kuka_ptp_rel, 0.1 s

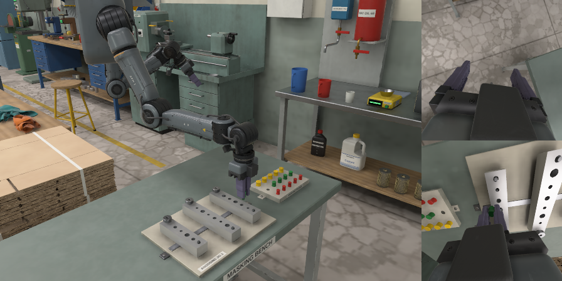R joints 16 17 46 70 9 -93 3, 381 -646 904, 1 0 -100, -87 -50 -1, 14. L joints -9 -5 4 135 -45 -92 38, 430 202 1084, 56 0 -83, 0 -100 0, 94. Torso joints 577. Base. Camera 11 -1596 1526, 24 89 -39, 96 -27 -2

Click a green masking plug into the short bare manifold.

R: PTP_REL {A1 -1.16, A2 0.62, A3 3.49, A4 0.26, A5 -1.09, A6 -0.09, A7 -2.27}
R: GRIP(0.0)
L: PTP_REL {A1 -0.03, A2 -0.03, A3 0.04, A4 0.03, A5 0.00, A6 0.00, A7 -0.06}
